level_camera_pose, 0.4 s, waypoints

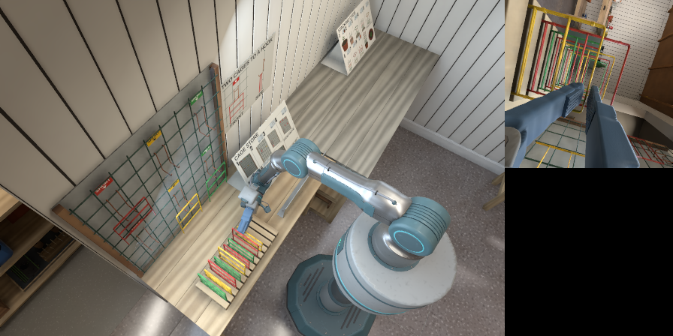R -18 1306 453, -36 9 -93, -6 -100 -8, 10. Base. Camera 1467, 2 87 50, 100 -2 0
R496826363464509407494400492010 B500500500

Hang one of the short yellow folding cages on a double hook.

R496827363464509407494400492000
